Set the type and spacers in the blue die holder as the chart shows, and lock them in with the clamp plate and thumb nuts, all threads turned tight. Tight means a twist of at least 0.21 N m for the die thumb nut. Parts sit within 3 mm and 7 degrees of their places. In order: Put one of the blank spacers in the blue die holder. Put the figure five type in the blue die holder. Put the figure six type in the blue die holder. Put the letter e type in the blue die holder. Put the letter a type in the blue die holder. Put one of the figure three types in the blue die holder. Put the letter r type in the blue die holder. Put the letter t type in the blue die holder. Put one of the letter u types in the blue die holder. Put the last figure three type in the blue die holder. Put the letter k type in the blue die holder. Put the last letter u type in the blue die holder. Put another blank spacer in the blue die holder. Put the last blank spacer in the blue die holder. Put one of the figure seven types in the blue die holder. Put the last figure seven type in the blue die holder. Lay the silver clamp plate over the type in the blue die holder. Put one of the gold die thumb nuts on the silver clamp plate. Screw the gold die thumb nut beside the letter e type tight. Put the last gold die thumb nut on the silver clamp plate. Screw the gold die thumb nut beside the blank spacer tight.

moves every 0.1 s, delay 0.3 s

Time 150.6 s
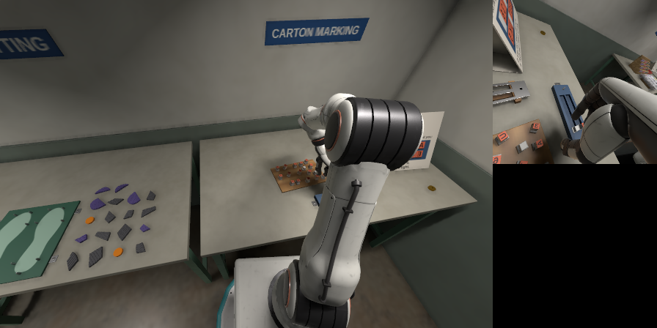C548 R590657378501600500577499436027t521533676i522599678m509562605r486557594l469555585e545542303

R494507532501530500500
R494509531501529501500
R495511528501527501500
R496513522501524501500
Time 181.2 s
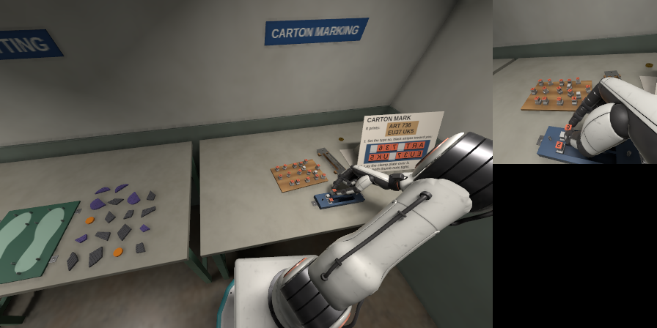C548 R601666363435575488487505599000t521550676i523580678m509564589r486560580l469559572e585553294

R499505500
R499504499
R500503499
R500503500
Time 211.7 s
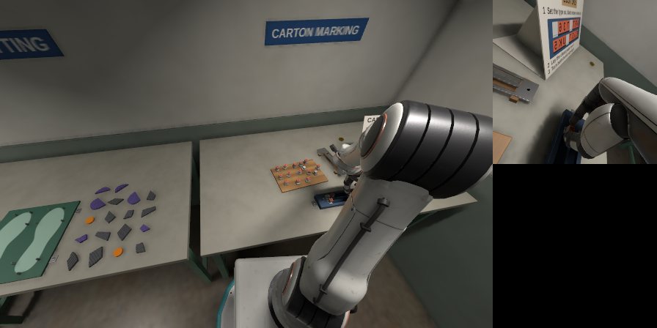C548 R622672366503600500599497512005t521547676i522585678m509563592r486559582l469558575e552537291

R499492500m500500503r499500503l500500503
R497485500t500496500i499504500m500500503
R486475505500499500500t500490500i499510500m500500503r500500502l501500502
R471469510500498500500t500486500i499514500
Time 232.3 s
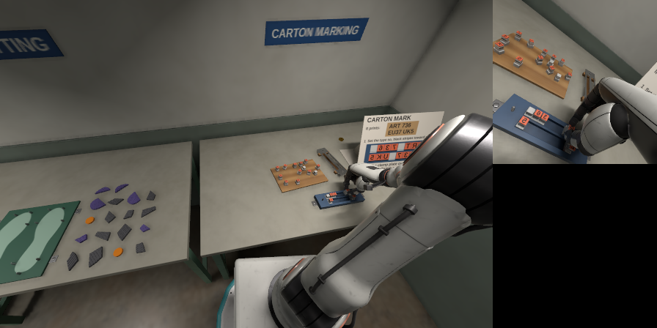C548 R617669365500600501488499599000t521551676i523580678m509564589r485561579l469560572e564538283

R499502499
hold
R499501500
R499501500
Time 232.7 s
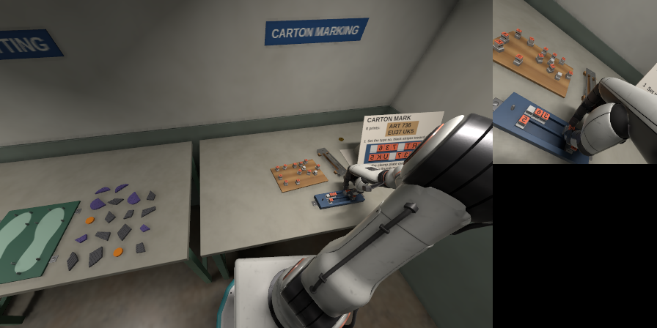C548 R617671366500600501488499599000t521551676i523580678m509564589r485561579l469560572e565539284

Ri501492498
Rt500505499i500496499
Rt500499500i500500499
Ri500501500
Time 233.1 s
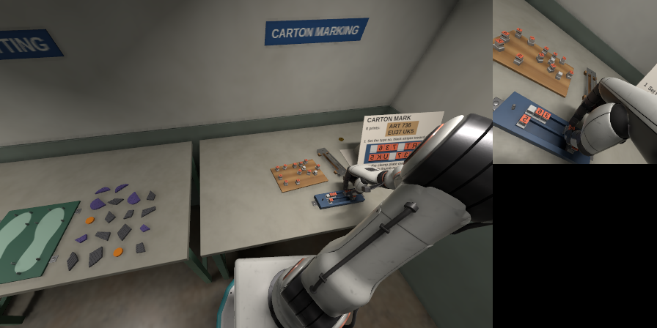C548 R617672366500600501488499599000t521551676i523580678m509564589r485561579l469560572e565539285

Rt500498500i500502500
hold
Rt500499500
Ri499501500
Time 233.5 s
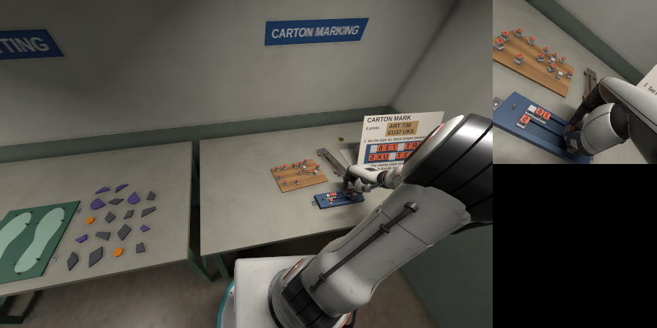C548 R617672366500600501488499599003t521549677i523581678m509564589r485561579l469560572e565539285

hold
Ri499502500m500499502r500499502l500499502
Ri500502500m500501505r501499502l499500504
Ri500502500m500499507r501497508l500498505
Rm499498511r501498505l501497508
Rr500498509l502498505
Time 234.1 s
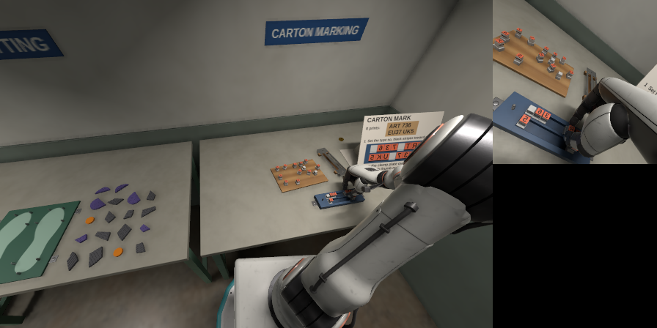C548 R617672366500600501488499599005t521548677i522583678m509564590r485561580l468560573e565539285

R500495499m500501505r499499507
R500488499t500499500i499501500m500500503r499499506l501500502
R492479505500503498500t500493500i499506500m500500503l500500502
R480471515500509497500t500488500i499512500
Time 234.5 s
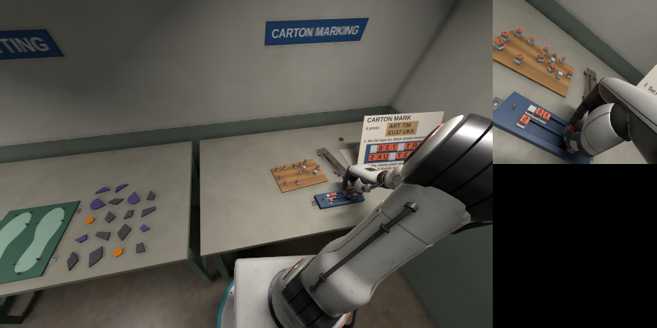C548 R617672366500600501488499599004t521548677i523585678m509562601r486558587l469556581e565539285

R471473522500512496500t500486500i499514500m500500502r500500501l501499502
R467481525501512496500l501499501
R467489525501511496500l501499501
R473493522500510497500
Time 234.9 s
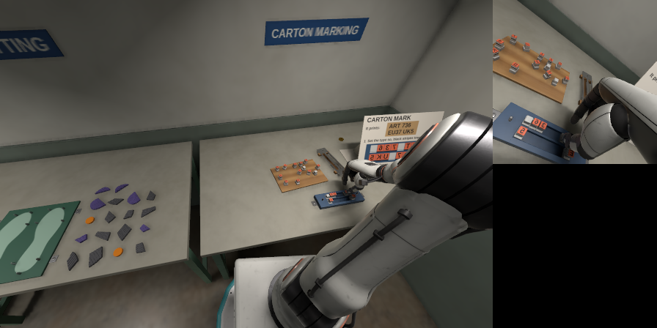C548 R613664369502600501494499600013t521542677i522590678m509562605r486557593l469557583e558536281

R482497515500507498500
R487499510501504499500l500500501
R488499509501504499500
R488499508500504498500
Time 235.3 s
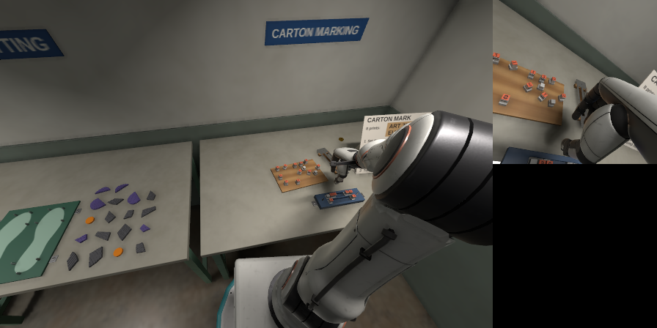C548 R600658379508600499512500599027t521533677i521600678m509562606r486557594l470556584e548533277

R488500509500504498500
R488500509501504499500
R488500509500504499500
R488500509500504499500
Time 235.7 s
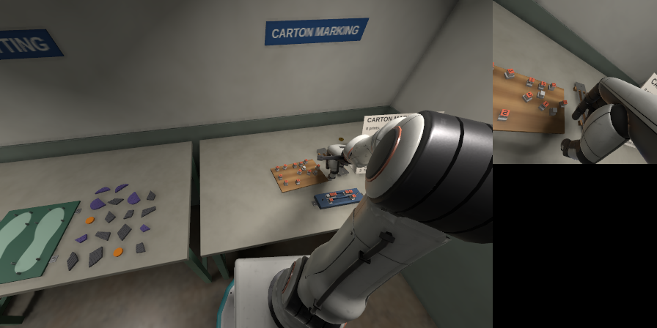C548 R595658383510599499518499598028t521532677i521600678m509562606r486557594l469556585e546533277

R489501508500504499500
R490503507500504498500
R490503508500504498500
R490504508500504499500
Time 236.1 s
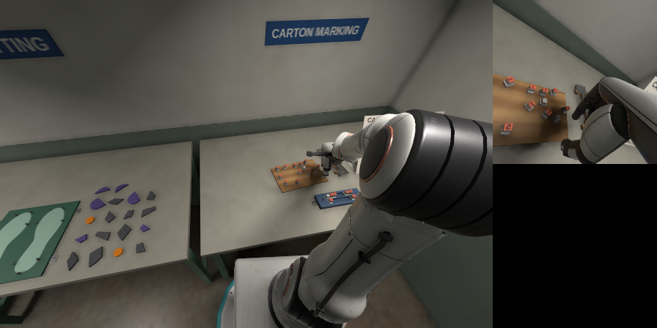C548 R590658387512599498524499597028t521532677i521600678m509562606r486557594l469556585e545533279

R491504508500504499500
R490503508501504499500
R491502508501504498500
R491505507500504498500
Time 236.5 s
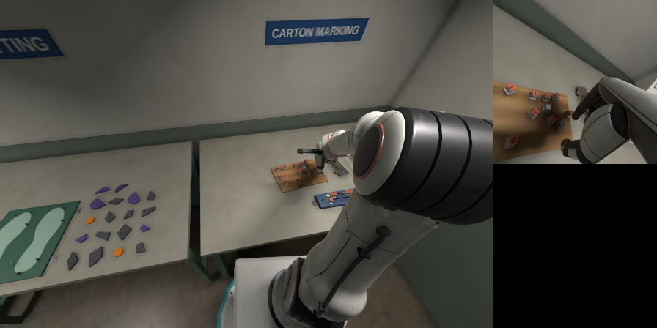C548 R586660391514599497530499595028t521532677i521600678m509562606r486557594l469556585e544534281

R491511508500505499500
R493511506500504499500
R496505502500502499500
R499500500
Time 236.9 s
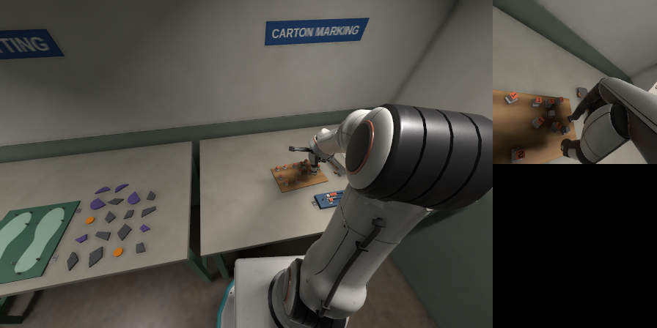C548 R581662394516599496536498593028t521532677i521600678m509562606r486557594l469556585e543535285

hold
hold
R501501502501501500500t501505500i500495500
R502503504501502500500t500511500i500490500
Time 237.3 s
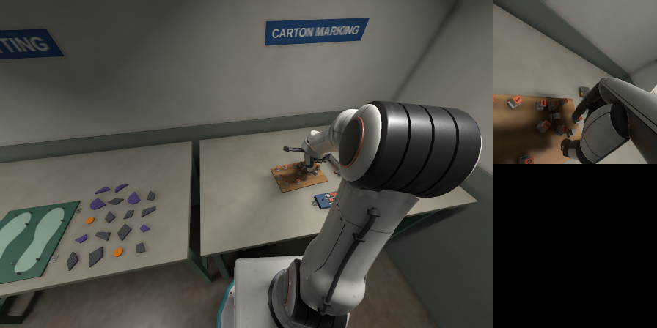C548 R579665396517598495539498592028t521532677i521600678m509562606r486557594l469556585e543536289

R501504503t500503500i500498500l501500500
R500504501t501506499i501494499m500500497r500501497l501500498
R500505499t500502500i500496500m500499500r500500499l501500500
R500507499i499496500m500499500
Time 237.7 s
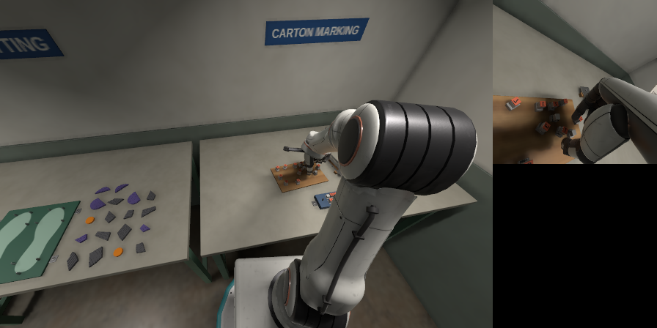C548 R580667397517599496541497591018t521539677i521594678m509562605r486557594l469556585e544536291

R500508499t500502500i500497500r500500501l500500501
R500507499t500501500
R500505499t501505499i501495499m500500498r500500499l500500499
R500503500t500504500i500496500m500501501r500500501l501500500
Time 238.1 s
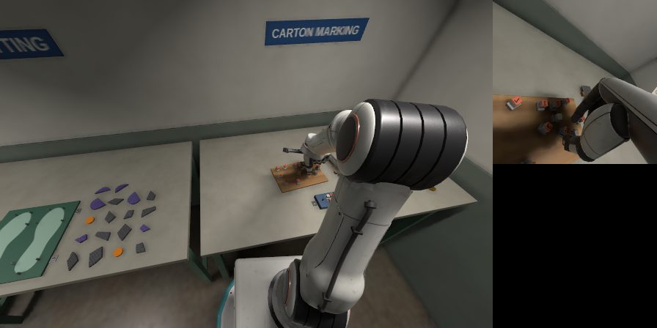C548 R580669397517599496541497591013t521542676i522590678m509561605r486557593l470556584e544537292

hold
R500500499t500502501i500498501r500500501
Rt499503500i500496500
Rt499504500i500496500
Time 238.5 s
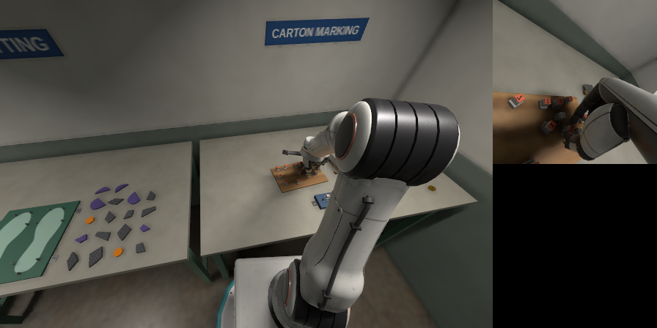C548 R580672397517599496541497591008t522545676i522586677m509561604r486557593l470556584e544537294

Rt499505500i500495500
Rt500504500i500496500
Rt500501500i500499500
Rt501504498i501496498m500500498r500500498l500500499
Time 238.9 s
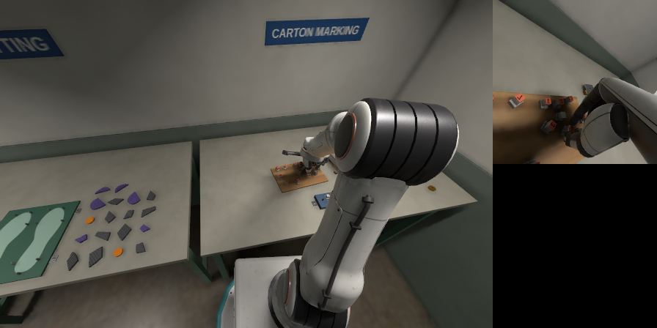C548 R580672397517599496541497591003t521549677i522583678m509562606r486557594l470556585e544538294

Rt501508497i501492497m500499495r500500496l500500496
R500498500t501510497i501491497r500500496l501500496
R500492499m500500495r500500496l501501496
R501485498m500500495r500500496l501501496
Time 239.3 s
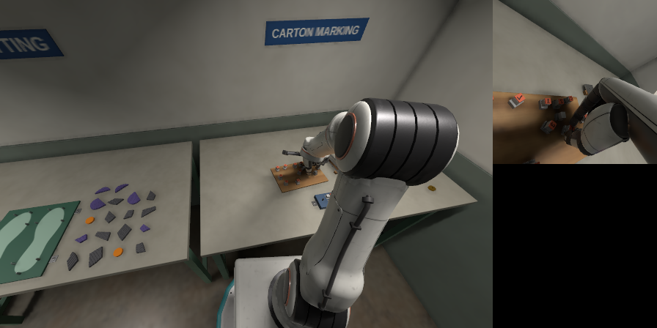C548 R580672397517599496541497591001t521550677i523581678m509562606r486557594l470556584e544537294

R505478494500497500500i502491497r500500496
R509473490500495500500m500500496r500501496l500501497
R510477487500494501500m500500496r500501496l500501497
R510486488500495501500
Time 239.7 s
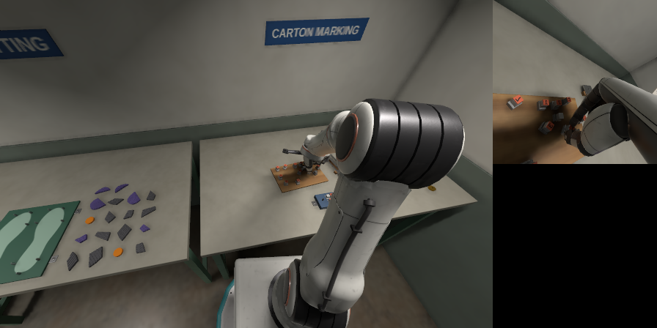C548 R580668397517598496540497591000t521551676i523581678m509562598r486557588l470557579e544536289

R510495489499495500500i501491497m500500496r500501496l500501497
R509497489499495500500m500500496l500501497
R509496489500496501500
R509496489500496501500m500501497r499502498l500501499
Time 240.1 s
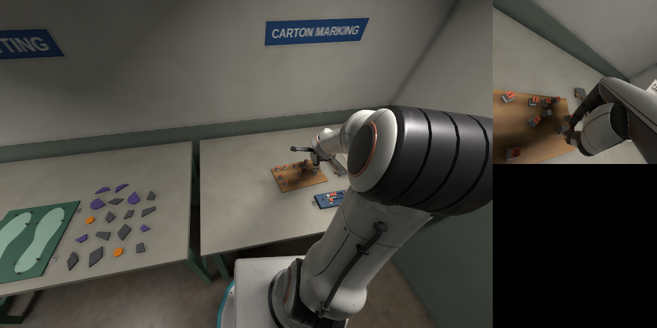C548 R584660393517599498534496594000t521551676i523580678m509562594r486558584l470558575e543534283

R509497489500496500500
R509496490500496500500
R509496490499496500500m500501500r500502499
R510497489499496500500
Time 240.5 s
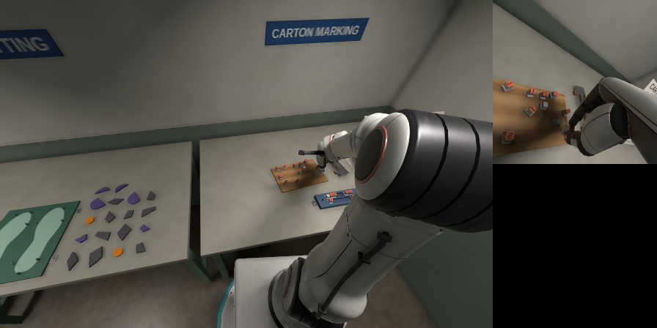C548 R588658389516599499527497596000t521551676i523580678m510563590r486559580l469559573e543533279

R510498488500495500500
R510499488500495500500
R510500488500495500500
R511500489500495500500
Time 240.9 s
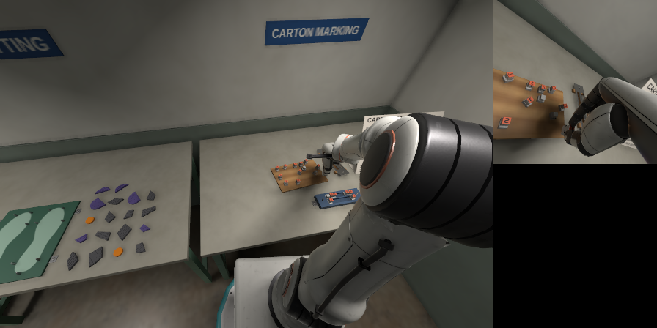C548 R593657384517599499521497598000t521551676i523580678m510564589r486561579l469559572e544533276

R511499489500496501500
R511499488500496500500
R511500488500495500500
R511501487500495500500
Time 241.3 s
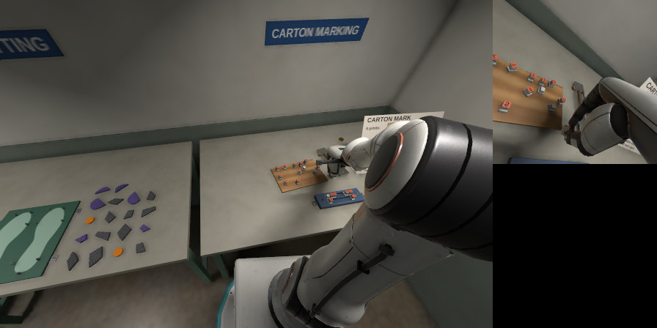C548 R597657379517599501514497599000t521551676i523580678m510564589r486561579l469559572e544532274

R517503482500492500500
R523506475500489500500
R524509475500489500500
R517512482499492500500
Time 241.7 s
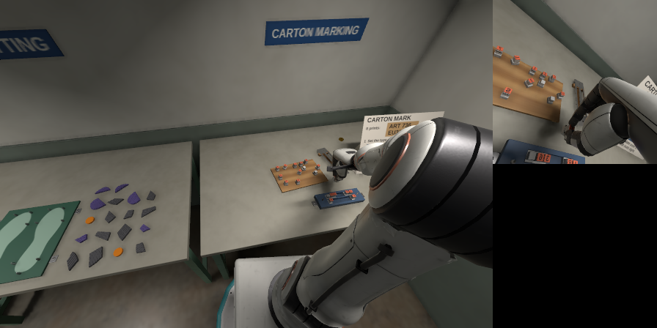C548 R602657374516599502507497600000t521551676i523580678m510564589r486561579l469559572e545532273

R510512489499495500500
R504507496
R501502499499499500500
hold
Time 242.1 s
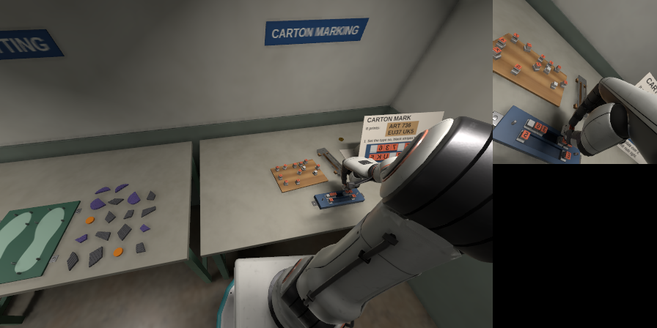C547 R612661365516599505491496600000t521551676i523580678m510564589r486561579l469559572e551533275

R499499499500500500500
hold
hold
R499501500
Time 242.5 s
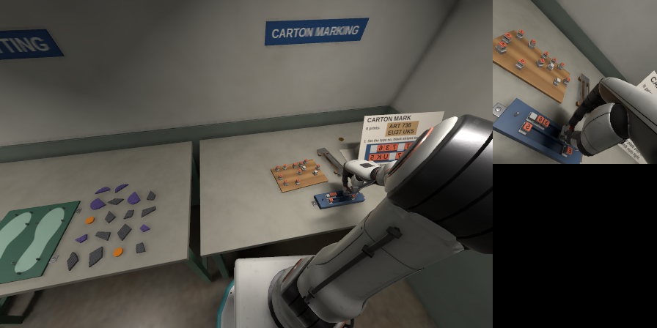C548 R612662364515599505489497599000t521551676i523580678m510564589r486561579l469559572e551534275

R499503500501500499500
R498505500501501499500
R498505499501501499500t502509497
R499505498
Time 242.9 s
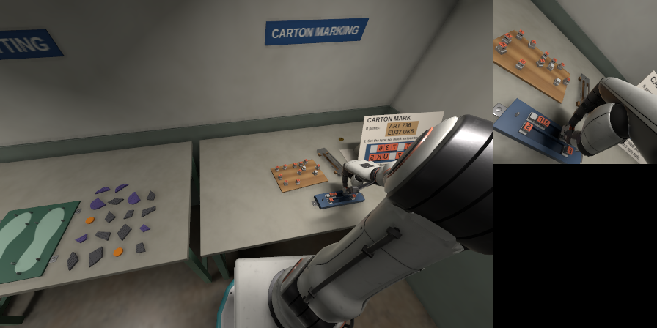C548 R612663364516599505490496599000t521551676i523580678m510564589r486561579l469559572e551534275

R499505498
R499505500
R500505500
R500505500
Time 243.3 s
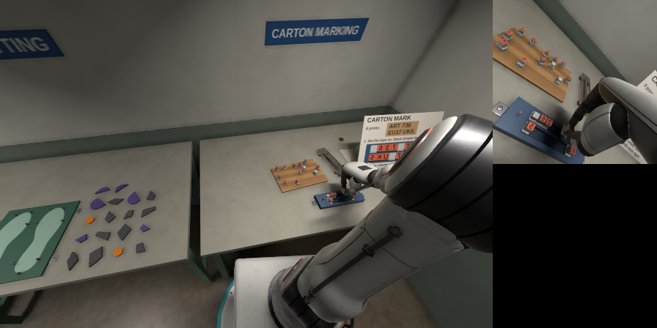C548 R612665364517598506490495599000t522551676i523580678m510564589r486561579l469559572e552534276

R500504499
R500504500
R500504500501501500500
R500504500
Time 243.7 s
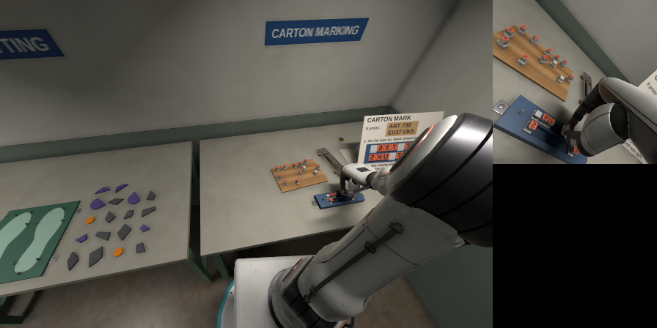C548 R612668364517598506490495599000t522551676i523580678m510564589r486561579l469559572e553534277

R501503501
R501503502
R500503501
R499503499
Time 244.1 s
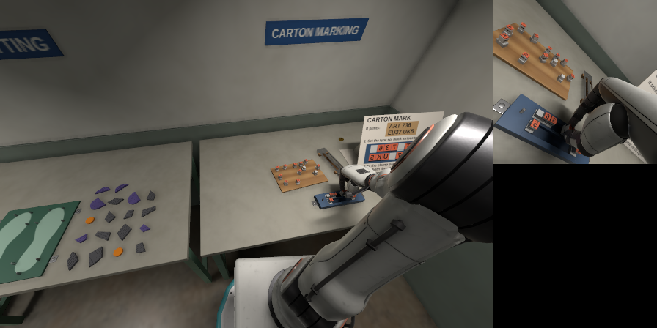C548 R612670364517598507491495599000t522551676i523580678m510564589r486561579l469559572e554534278

R499502499
R500502500
R503501500
R505500500
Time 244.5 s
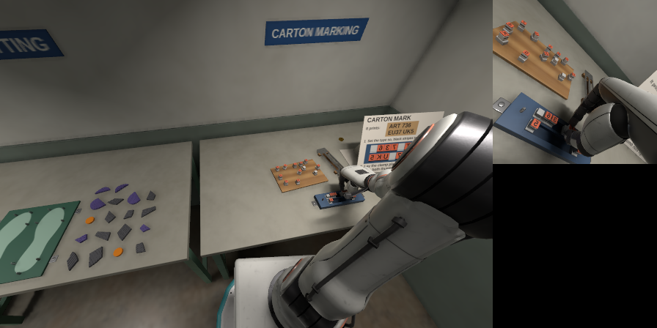C548 R612671364517598507491495599000t522551676i523580678m510564589r486561579l469559572e555535279

hold
R500500500
hold
R499500500t501507498i501493498
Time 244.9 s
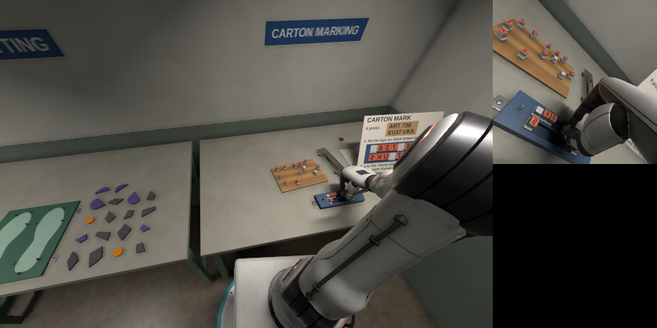C548 R613672365517598507491495599000t522551676i523580678m510564589r486561579l469559572e556535280

Rt500503499i500497499
Rt500499500i500501500
Rt500499500i500501500
Rt500498500i500502500
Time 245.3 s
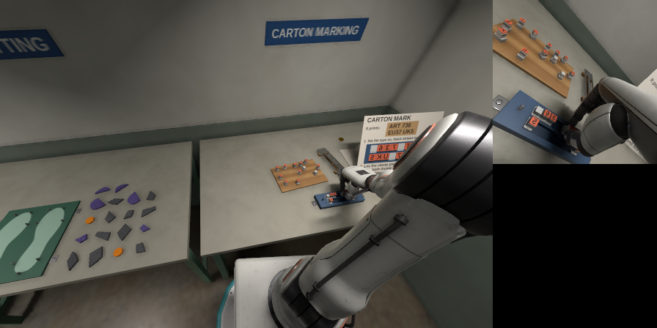C548 R613672365517598507491495599000t522551676i523580678m510564589r486561579l469559572e557535280

hold
hold
hold
Ri499502500m500497505r500498506l501497504
Rm500499505r500498505l500498504
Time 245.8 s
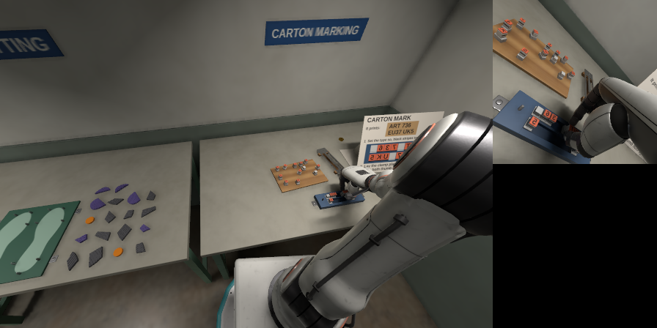C548 R613672365517598507491495599004t521548676i523582678m510564589r486561579l469559572e557535280

R499494499i499502500m499498510r500497510l501497508
R499487500t500498500i500503500m499500506r500499506
R493478510499497501500t500492501i499508500r500500505l501499503
R485472522499495502500t500487501i499513500m500500503r500500503l500500502
